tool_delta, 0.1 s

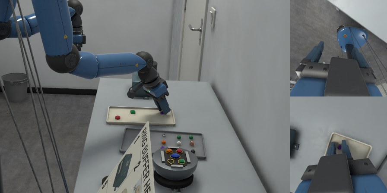R 101 600 1372, 40 88 25, 52 0 -85, 23. L -275 504 1608, 0 100 0, 35 0 -94, 94. Base. Camera 1486, 2 37 93, 100 -5 0

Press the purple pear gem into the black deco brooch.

R500500500500500500477 L500500500 B500500500
